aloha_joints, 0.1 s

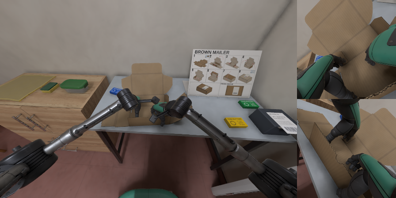R joints 36 32 -43 118 28 -77 26, 476 -52 15, 2 0 -100, 88 47 2, 70, tips 15 6 124, 21 96 125, 3 86 124, -13 86 121, -27 84 111. L joints 49 29 -54 113 19 -91 60, 509 61 35, 1 -1 -100, -100 -4 -1, 96, tips 13 6 124, 21 -109 123, 4 -104 125, -12 -106 122, -28 -103 103. Torso joints 215. Base. Head 0 34. Camera 154 0 469, 73 0 -69, 0 -100 0
[0.863, 0.512, -0.947, 1.966, 0.327, -1.586, 1.040, 1.00, 0.013, 0.006, 0.124, 0.021, -0.109, 0.123, 0.004, -0.104, 0.125, -0.012, -0.106, 0.122, -0.028, -0.103, 0.103, 0.631, 0.561, -0.758, 2.058, 0.485, -1.344, 0.447, 0.73, 0.015, 0.006, 0.124, 0.021, 0.096, 0.125, 0.003, 0.086, 0.124, -0.013, 0.086, 0.121, -0.027, 0.084, 0.111, 0.215, 0.000, 0.000, 0.000, -0.002, 0.601]

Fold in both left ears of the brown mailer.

[0.865, 0.507, -0.948, 1.959, 0.330, -1.587, 1.040, 1.00, 0.018, 0.024, 0.118, 0.022, -0.113, 0.121, 0.004, -0.106, 0.125, -0.012, -0.107, 0.122, -0.028, -0.104, 0.102, 0.641, 0.545, -0.775, 2.004, 0.504, -1.362, 0.430, 0.57, 0.015, 0.021, 0.124, 0.020, 0.088, 0.126, 0.004, 0.084, 0.125, -0.013, 0.086, 0.121, -0.028, 0.087, 0.110, 0.214, 0.000, 0.000, 0.001, -0.002, 0.601]
